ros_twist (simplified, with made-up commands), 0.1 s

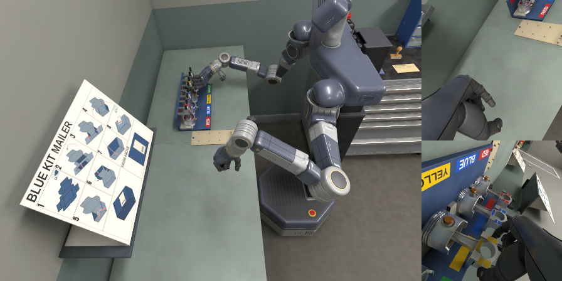R 642 -276 128, 97 1 -24, -2 100 -1, 34, tips 16 13 125, 16 80 125, 6 45 63, -10 42 56, -22 42 51. L 419 372 241, -24 11 -96, -88 40 26, 12, tips 15 -27 124, 15 -65 125, 7 -43 74, -10 -40 66, -22 -39 60. Base. Camera 408 928 1074, 9 -64 -77, -100 -3 -9

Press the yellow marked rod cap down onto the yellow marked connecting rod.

right_twist: {linear: {x: 0.000, y: 0.000, z: -0.007}, angular: {x: 0.00, y: 0.00, z: 0.00}}
right_gripper: {position: 0.019}
right_thumb: {thumb_x: 0.000, thumb_y: 0.000, thumb_z: 0.000}
right_index: {index_x: 0.000, index_y: 0.000, index_z: 0.000}
right_middle: {middle_x: 0.000, middle_y: 0.000, middle_z: 0.000}
right_ring: {ring_x: 0.000, ring_y: 0.000, ring_z: 0.000}
right_little: {little_x: 0.000, little_y: 0.000, little_z: 0.000}
left_twist: {linear: {x: 0.000, y: 0.000, z: 0.000}, angular: {x: 0.00, y: 0.00, z: 0.00}}
left_gripper: {position: 0.012}
left_thumb: {thumb_x: 0.000, thumb_y: 0.000, thumb_z: 0.000}
left_index: {index_x: 0.000, index_y: 0.000, index_z: 0.000}
left_middle: {middle_x: 0.000, middle_y: 0.000, middle_z: 0.000}
left_ring: {ring_x: 0.000, ring_y: 0.000, ring_z: 0.000}
left_little: {little_x: 0.000, little_y: 0.000, little_z: 0.000}
cmd_vel: {linear: {x: 0.000, y: 0.000}, angular: {z: 0.00}}
